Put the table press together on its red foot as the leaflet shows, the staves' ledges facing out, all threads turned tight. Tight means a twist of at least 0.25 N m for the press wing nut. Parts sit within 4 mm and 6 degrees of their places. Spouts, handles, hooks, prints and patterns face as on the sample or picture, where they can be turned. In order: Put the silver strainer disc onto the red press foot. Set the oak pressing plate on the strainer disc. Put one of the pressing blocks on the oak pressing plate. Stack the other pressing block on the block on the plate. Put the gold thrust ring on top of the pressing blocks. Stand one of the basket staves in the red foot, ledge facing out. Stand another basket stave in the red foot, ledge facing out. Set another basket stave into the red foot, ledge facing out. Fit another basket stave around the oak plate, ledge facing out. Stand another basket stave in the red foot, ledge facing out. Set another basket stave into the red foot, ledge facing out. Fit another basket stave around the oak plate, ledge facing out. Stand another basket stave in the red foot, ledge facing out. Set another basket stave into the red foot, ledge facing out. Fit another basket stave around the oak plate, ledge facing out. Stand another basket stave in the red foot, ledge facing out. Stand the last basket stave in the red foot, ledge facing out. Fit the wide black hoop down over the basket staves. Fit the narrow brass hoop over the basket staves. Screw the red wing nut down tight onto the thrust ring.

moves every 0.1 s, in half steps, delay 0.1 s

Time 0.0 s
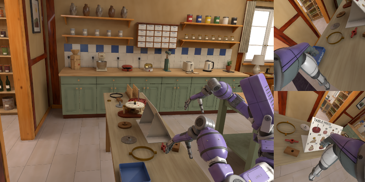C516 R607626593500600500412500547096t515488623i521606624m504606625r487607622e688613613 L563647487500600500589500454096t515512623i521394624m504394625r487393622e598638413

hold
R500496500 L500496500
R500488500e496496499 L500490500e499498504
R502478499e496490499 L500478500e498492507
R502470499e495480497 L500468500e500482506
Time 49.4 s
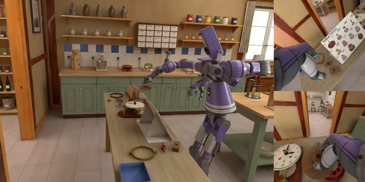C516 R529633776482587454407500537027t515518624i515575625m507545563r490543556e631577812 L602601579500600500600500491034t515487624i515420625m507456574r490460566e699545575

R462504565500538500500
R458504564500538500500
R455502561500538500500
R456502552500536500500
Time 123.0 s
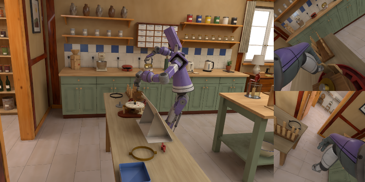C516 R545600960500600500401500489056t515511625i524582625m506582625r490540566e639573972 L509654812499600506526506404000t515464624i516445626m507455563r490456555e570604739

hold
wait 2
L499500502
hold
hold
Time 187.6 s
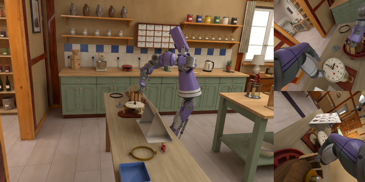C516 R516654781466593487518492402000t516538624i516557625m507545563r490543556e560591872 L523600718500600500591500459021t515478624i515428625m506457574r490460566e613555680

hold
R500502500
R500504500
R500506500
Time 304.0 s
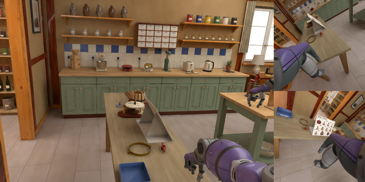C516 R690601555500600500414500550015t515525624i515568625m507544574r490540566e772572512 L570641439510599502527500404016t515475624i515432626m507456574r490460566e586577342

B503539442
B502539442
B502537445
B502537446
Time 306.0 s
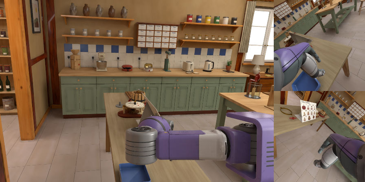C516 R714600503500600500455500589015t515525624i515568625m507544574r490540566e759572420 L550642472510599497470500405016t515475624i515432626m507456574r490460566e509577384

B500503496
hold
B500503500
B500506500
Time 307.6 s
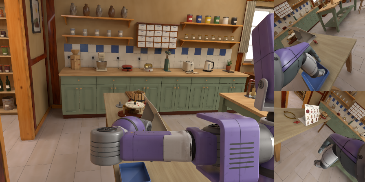C516 R689601498500600500456500590015t515525624i515568625m507544574r490540566e735572413 L526641468510599496469500405016t515475624i515432626m507456574r490460566e485577381

B500536500
B500538500
B500539500
B500539500
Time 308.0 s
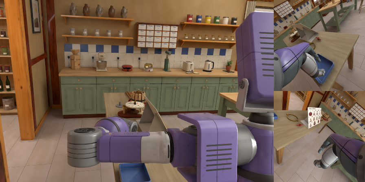C516 R674601495500600500456500590015t515525624i515568625m507544574r490540566e720572410 L510641465510599497469500405016t515475624i515432626m507456574r490460566e470577378

B500541500
B500541500
B500542500
B500542500
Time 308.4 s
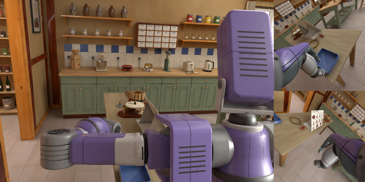C516 R658601491500600500456500590015t515525624i515568625m507544574r490540566e704572407 L494641462510599496469500405016t515475624i515432626m507456574r490460566e454577375

B500541500
B500541501
B500540501
B500539500
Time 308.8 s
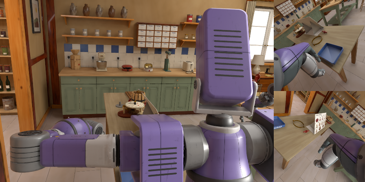C516 R640601488500600500456500590015t515525624i515568625m507544574r490540566e686572404 L476641458510599497469500405016t515475624i515432626m507456574r490460566e436577372

B500538500
B500536500
B500536500
B500534500
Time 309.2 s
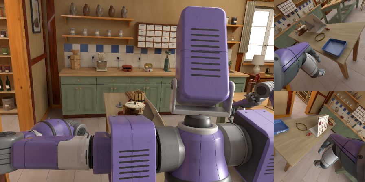C516 R625601485500600500456500590015t515525624i515568625m507544574r490540566e671572401 L461642455510599497469500405016t515475624i515432626m507456574r490460566e421577368

B500532500
B500530500
B500528500
B500526500
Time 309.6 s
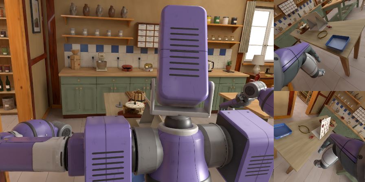C516 R612601482500600500456500590015t515525624i515568625m507544574r490540566e657572398 L448642453510599497469500405016t515475624i515432626m507456574r490460566e407577366

B500523500
B500521500
B500518500
B500515500
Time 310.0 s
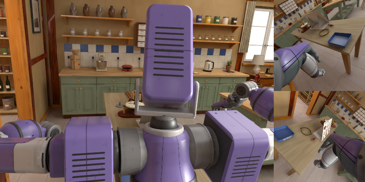C516 R602600481500600500456500590015t515525624i515568625m507544574r490540566e647572396 L438642451510599497469500405016t515475624i515432626m507456574r490460566e397577364

B500513500
B500510500
B500507500
hold
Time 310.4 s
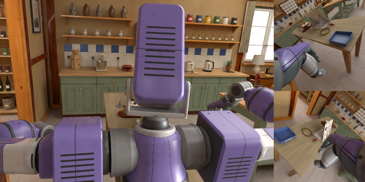C516 R597600480500600500456500590015t515525624i515568625m507544574r490540566e642572395 L433642450510599497469500405016t515475624i515432626m507456574r490460566e392577363

hold
hold
hold
B500502499
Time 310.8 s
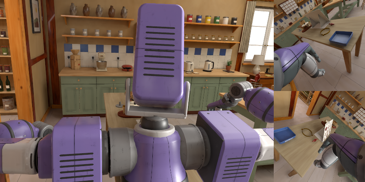C516 R597601480500600500456500590015t515525624i515568625m507544574r490540566e641572395 L433641450510599497469500405016t515475624i515432626m507456574r490460566e391577363

B501503497
B501505496
B502506494
B502507493
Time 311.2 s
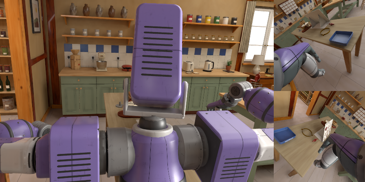C516 R597601479500600500457500590015t515525624i515568625m507544574r490540566e640572394 L432642451510599496468500405016t515475624i515432626m507456574r490460566e390577363

B502508491
B503510490
B503511488
B504513487
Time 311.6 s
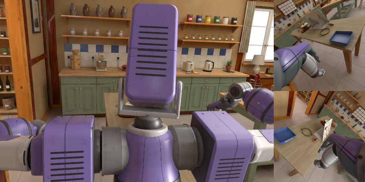C516 R596601477500600500459500591015t515525624i515568625m507544574r490540566e637572392 L431641453509599496466500406016t515475624i515432626m507456574r490460566e386577367

B504514485
B504516484
B505517482
B505518481
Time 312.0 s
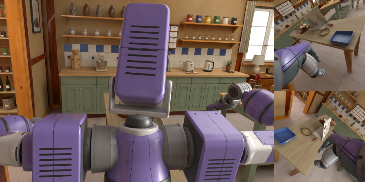C516 R594601474500600500463500593015t515525624i515568625m507544574r490540566e632572387 L428641458509599496462500408016t515475624i515432626m507456574r490460566e380577373

B506519480
B506521479
B507523477
B507523476
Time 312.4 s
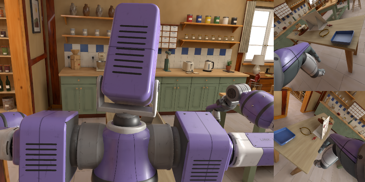C516 R592601470500600500469500595015t515525624i515568625m507544574r490540566e624572381 L425641464509599495456500410016t515475624i515432626m507456574r490460566e372577382

B507524474
B508526473
B508527472
B508528471
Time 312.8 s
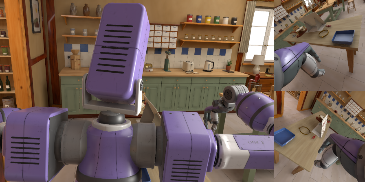C516 R588601465500600500476500597015t515525624i515568625m507544574r490540566e615572374 L422641471509599495449500414016t515475624i515432626m507456574r490460566e363577394

B509529470
B509529469
B509531467
B510532467
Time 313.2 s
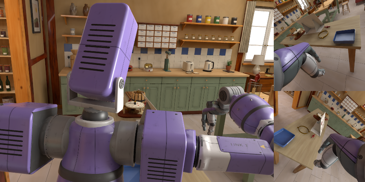C516 R584601460500600500485500599015t515525624i515568625m507544574r490540566e602572367 L419642481508599494442500419016t515475624i515432626m507456574r490460566e353577409

B510533466
B511534464
B511535463
B511535463
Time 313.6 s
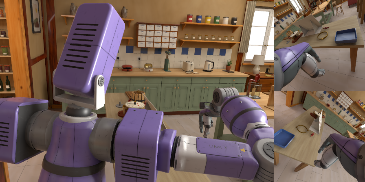C516 R578600455500600500495500600015t515525624i515568625m507544574r490540566e587572360 L416642492507599493434500425016t515475624i515432626m507456574r490460566e344577427

B511537462
B511537461
B512538460
B512538461
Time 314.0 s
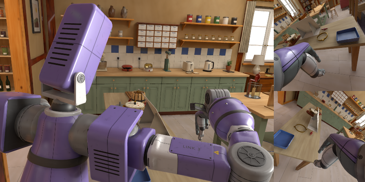C516 R571600449500600500506500600015t515525624i515568625m507544574r490540566e570572355 L414641505507599492426500433016t515475624i515432626m507456574r490460566e335577447

B512539460
B512540458
B513540458
B513540458
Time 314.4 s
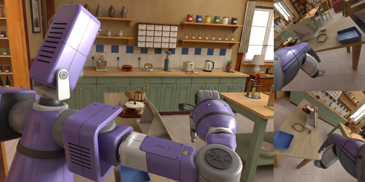C516 R563600444500600500518500598015t515525624i515568625m507544574r490540566e551572351 L414642518506599491418500442016t515475624i515432626m507456574r490460566e329577471

B513541456
B513541457
B513542456
B513542456
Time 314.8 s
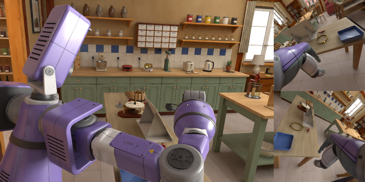C516 R555601440500600500530500595015t515525624i515568625m507544574r490540566e530572349 L416641533504599491412500453016t515475624i515432626m507456574r490460566e325577496

B513542456
B513542456
B513542456
B514543455
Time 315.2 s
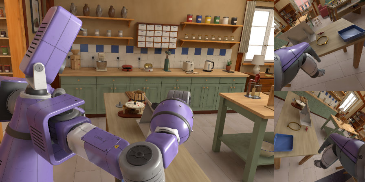C516 R545601437500600500543500591015t515525624i515568625m507544574r490540566e509572350 L420641547503599490406500465016t515475624i515432626m507456574r490460566e325577522

B514543456
B513542456
B513541456
B514542455
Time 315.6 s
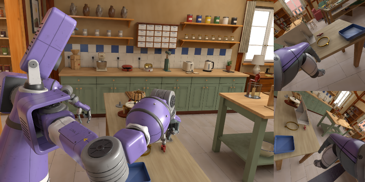C516 R535601436500600500554500584015t515525624i515568625m507544574r490540566e488572354 L425642561502599490403500477016t515475624i515432626m507456574r490460566e328577548

B513542456
B513542457
B513543456
B513541457
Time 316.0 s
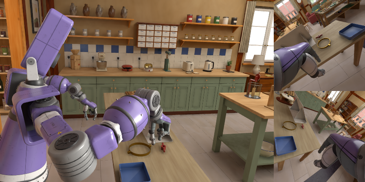C516 R525601435500600500564500577015t515525624i515568625m507544574r490540566e468572360 L432641573501599490400500490016t515475624i515432626m507456574r490460566e334577574

B513540457
B513540458
B512539459
B512539459
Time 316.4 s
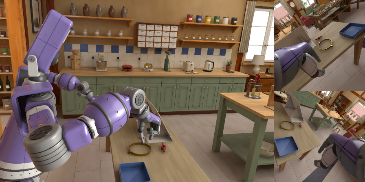C516 R516601436500600500573500568015t515525624i515568625m507544574r490540566e449572369 L441641585499599490400500503016t515475624i515432626m507456574r490460566e343577598

B512538460
B512539460
B512538460
B511537461
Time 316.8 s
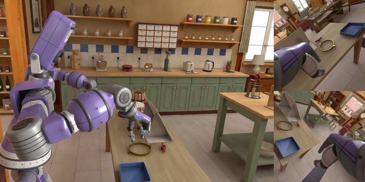C516 R507601438500600500581500559015t515525624i515568625m507544574r490540566e433572379 L450641595498599490401500514016t515475624i515432626m507456574r490460566e355577619

B511536462
B511536463
B511534465
B510534465
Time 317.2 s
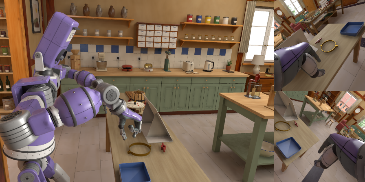C516 R498600441500600500587500549015t515525624i515568625m507544574r490540566e418572391 L459641603497599490403500525016t515475624i515432626m507456574r490460566e368577638

B510533465
B510532466
B510531468
B509530468
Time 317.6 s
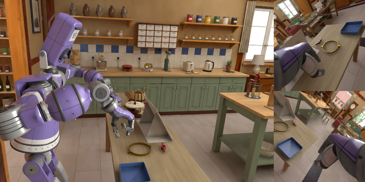C516 R491600444500600500591500540015t515525624i515568625m507544574r490540566e407572402 L468642609496599490406500535016t515475624i515432626m507456574r490460566e381577653

B508529469
B508528471
B508526473
B508525474
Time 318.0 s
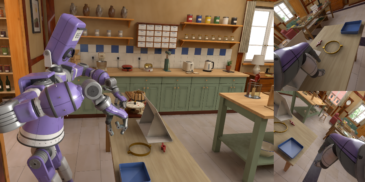C516 R485600448500600500595500532015t515525624i515568625m507544574r490540566e397572414 L477642614495599491410500543016t515475624i515432626m507456574r490460566e395577666

B507525474
B507523476
B507522477
B506520479
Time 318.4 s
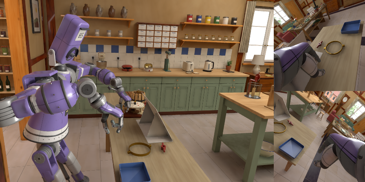C516 R481600451500600500597500525015t515525624i515568625m507544574r490540566e390572424 L485642617495599491413500550016t515475624i515432626m507456574r490460566e407577675

B505520480
B505518481
B505517483
B505516484
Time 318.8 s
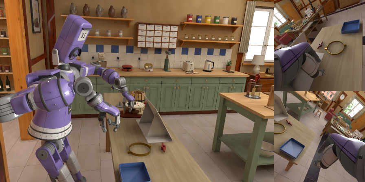C516 R477600454500600500598500520015t515525624i515568625m507544574r490540566e385572432 L491642620494599491416500554016t515475624i515432626m507456574r490460566e416577682

B504514485
B504513486
B503511488
B503510490
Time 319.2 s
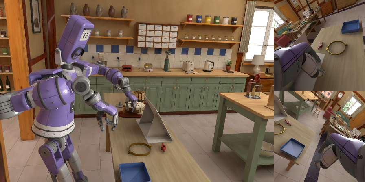C516 R475601456500600500599500515015t515525624i515568625m507544574r490540566e382572438 L496642621494599492418500558016t515475624i515432626m507456574r490460566e424577687

B502508491
B502507493
B501506494
B501504496
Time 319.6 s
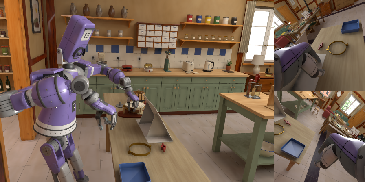C516 R474601457500600500599500513015t515525624i515568625m507544574r490540566e380572442 L498642622494599492420500560016t515475624i515432626m507456574r490460566e429577689

B501502497
hold
hold
hold
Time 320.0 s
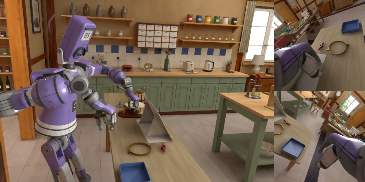C516 R473601457500600500599500512015t515525624i515568625m507544574r490540566e379572443 L499642622493599492420500560016t515475624i515432626m507456574r490460566e430577690

hold
hold
hold
R506504513502504499500 L513504486500502500500
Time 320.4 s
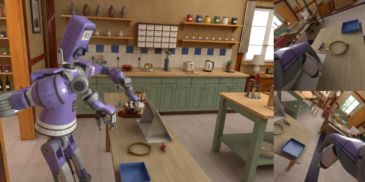C516 R473601457500600500599500512015t515525624i515568625m507544574r490540566e379572443 L499642622494599492420500560016t515475624i515432626m507456574r490460566e430577690

R513512530504508501500 L525510470502504499500
R524534547506512500500 L538530452503510497500
R532554555508516500500 L548550441507516494500
R534570561511518501500 L553566431508520492500
